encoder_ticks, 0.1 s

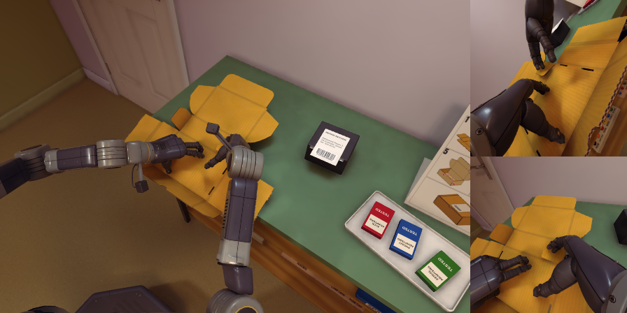R joints 34 67 -57 74 74 -68 37, 617 -84 894, -15 63 -76, 99 9 -12, 87, tips 15 -5 124, 24 98 125, 6 97 125, -10 40 66, -21 39 60. L joints 25 57 -73 100 21 -68 30, 564 11 839, 35 2 -94, -81 50 -30, 96, tips 15 10 124, 24 -102 125, 7 -103 125, -10 -40 66, -21 -39 60. Torso joints 440. Base. Camera 224 -457 1598, 47 37 -80, 59 -81 -3
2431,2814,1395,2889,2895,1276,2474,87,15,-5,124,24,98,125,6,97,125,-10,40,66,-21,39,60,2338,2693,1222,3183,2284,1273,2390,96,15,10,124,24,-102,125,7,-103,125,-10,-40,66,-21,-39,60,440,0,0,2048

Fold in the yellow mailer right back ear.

2453,2825,1422,2881,2935,1239,2445,88,15,-5,125,24,98,126,6,98,126,-10,40,66,-21,39,59,2341,2683,1215,3175,2274,1289,2391,82,18,3,126,24,-102,125,7,-104,125,-9,-40,66,-21,-39,60,439,0,0,2048
